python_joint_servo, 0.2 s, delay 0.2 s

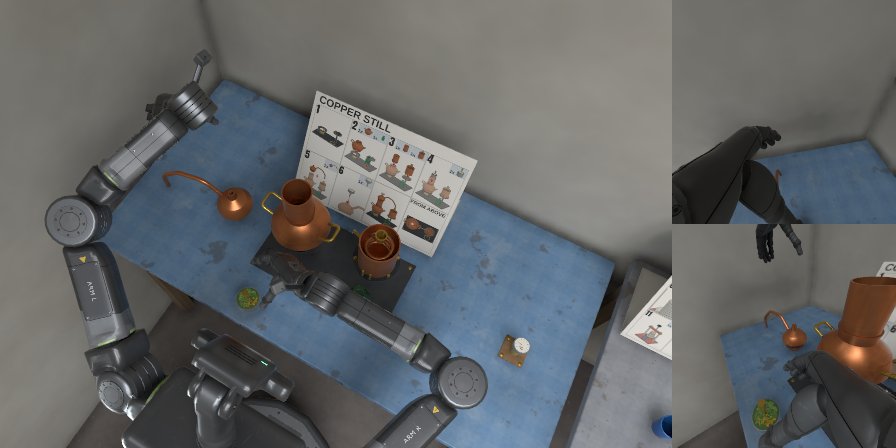R joints 111 23 -84 112 87 -44 66, 416 141 132, -43 48 -76, 75 66 -1, 94, tips 15 -7 124, 21 101 126, 4 101 126, -13 101 122, -28 100 105. L joints 151 42 -116 67 -105 107 -59, 627 453 306, 38 5 -92, 23 -97 4, 96, tips 15 20 118, 21 -114 120, 4 -114 121, -13 -115 117, -28 -112 97. Torso joints 105. Base. Camera 146 -206 1294, 38 21 -90, 49 -87 0
right.servo_j([1.934, 0.401, -1.470, 1.958, 1.513, -0.764, 1.153])
right.gripper.move(0.094)
right.move_thumb(0.015, -0.007, 0.124)
right.move_index(0.021, 0.101, 0.126)
right.move_middle(0.004, 0.101, 0.126)
right.move_ring(-0.013, 0.101, 0.122)
right.move_little(-0.028, 0.100, 0.105)
left.servo_j([2.628, 0.726, -2.024, 1.167, -1.837, 1.870, -1.035])
left.gripper.move(0.096)
left.move_thumb(0.015, 0.020, 0.118)
left.move_index(0.021, -0.114, 0.120)
left.move_middle(0.004, -0.114, 0.121)
left.move_ring(-0.013, -0.115, 0.117)
left.move_little(-0.028, -0.112, 0.097)
torso.move(0.105)
base.move(0.000, 0.000, 0.000)

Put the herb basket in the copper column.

right.servo_j([1.919, 0.387, -1.482, 1.962, 1.487, -0.756, 1.161])
right.move_thumb(0.015, -0.008, 0.125)
right.move_index(0.020, 0.102, 0.126)
right.move_middle(0.004, 0.098, 0.125)
right.move_little(-0.028, 0.101, 0.104)
left.move_index(0.021, -0.113, 0.120)
left.move_middle(0.004, -0.115, 0.121)
left.move_ring(-0.013, -0.116, 0.117)
